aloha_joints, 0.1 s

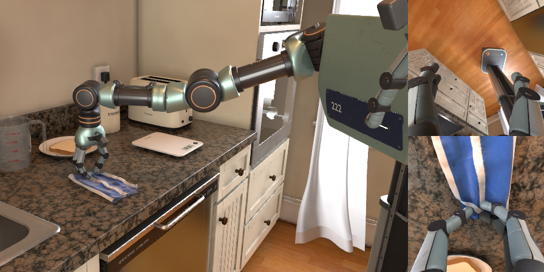R joints 58 22 30 8 -88 -49, 640 -477 929, 1 -6 -100, 86 51 -2, 13, tips 0 -15 145, 12 16 146, -12 14 146. L joints 19 142 129 -37 77 -66, 314 326 1293, 0 0 -100, 0 -100 0, 126, tips 0 75 145, 12 -74 147, -12 -74 147. Torso joints 778. Camera 638 617 1404, -28 -91 -32, -96 28 5
[0.326, 2.475, 2.259, -0.645, 1.343, -1.158, 1.00, 0.000, 0.075, 0.145, 0.012, -0.074, 0.147, -0.012, -0.074, 0.147, 1.014, 0.379, 0.517, 0.143, -1.533, -0.863, 0.10, 0.000, -0.015, 0.145, 0.012, 0.016, 0.146, -0.012, 0.014, 0.146, 0.778]

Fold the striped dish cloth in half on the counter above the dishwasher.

[0.327, 2.478, 2.260, -0.642, 1.342, -1.159, 1.00, 0.000, 0.075, 0.145, 0.012, -0.074, 0.147, -0.012, -0.074, 0.147, 0.951, 0.407, 0.613, 0.230, -1.542, -0.865, 0.11, 0.000, -0.015, 0.145, 0.012, 0.017, 0.147, -0.012, 0.015, 0.146, 0.778]
